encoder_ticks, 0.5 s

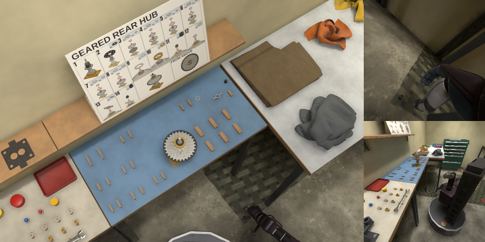R joints 18 82 -58 121 42 -26 25, 359 -266 160, 0 0 -100, 85 53 0, 41, tips 13 12 104, 20 66 105, 5 66 105, -8 34 56, -18 33 50. Torso joints 25. Base. Camera -20 71 2256, 40 2 -92, 4 -100 -1
2250,2977,1389,3422,2531,1747,2334,41,13,12,104,20,66,105,5,66,105,-8,34,56,-18,33,50,25,0,0,2048

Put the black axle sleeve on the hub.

2170,2902,1396,3299,2412,1816,2406,46,13,10,104,20,69,105,5,69,105,-8,34,56,-17,33,50,26,0,0,2048
